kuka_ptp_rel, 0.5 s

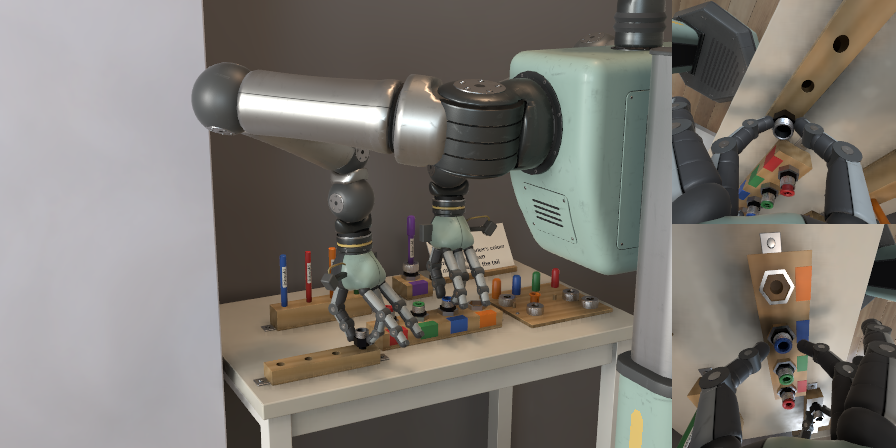R joints 97 6 -113 90 -65 13 -6, 479 26 71, -10 5 -99, -99 0 10, 32, tips 0 -26 145, 23 89 139, 0 23 146, -23 89 139. L joints 100 48 -121 120 -66 -2 8, 415 235 53, -7 -4 -100, 87 49 -8, 21, tips 0 20 145, 23 -100 131, 0 -19 146, -23 -100 131. Torso joints 698. Base. Camera -890 857 647, 88 -39 -27, -41 -91 -2

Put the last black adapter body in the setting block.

R: PTP_REL {A1 4.61, A2 5.49, A3 -0.58, A4 5.64, A5 -1.13, A6 1.92, A7 -5.01}
R: GRIP(32.6)
R: SET_thumb({thumb_x 0.0, thumb_y 2.0, thumb_z 0.1})
R: SET_index({index_x 0.0, index_y 7.9, index_z -6.4})
R: SET_ring({ring_x 0.0, ring_y 8.9, ring_z -7.4})
L: PTP_REL {A1 4.43, A2 -4.33, A3 4.21, A4 0.11, A5 -3.43, A6 8.07, A7 5.23}
L: GRIP(5.8)
L: SET_thumb({thumb_x 0.0, thumb_y -3.3, thumb_z -1.0})
L: SET_index({index_x 0.0, index_y 8.6, index_z 6.1})
L: SET_middle({middle_x 0.0, middle_y 2.1, middle_z -0.8})
L: SET_ring({ring_x 0.0, ring_y 8.6, ring_z 6.1})
